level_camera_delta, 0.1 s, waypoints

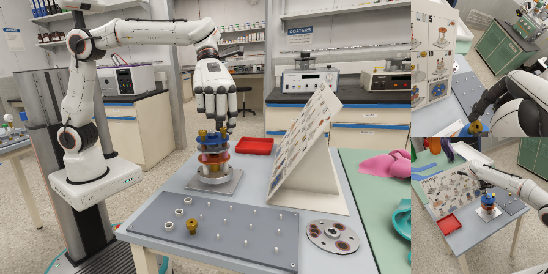R 39 197 652, -1 100 0, 15 0 -99, 0, tips 10 50 177, 34 81 178, 10 62 99, -14 59 89, -31 57 80. Base. Camera 373, -2 33 94, 100 7 0

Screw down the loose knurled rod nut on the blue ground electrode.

R499500500500500499499t513507497i490492496m500500500r500500500l500500500 B501500500
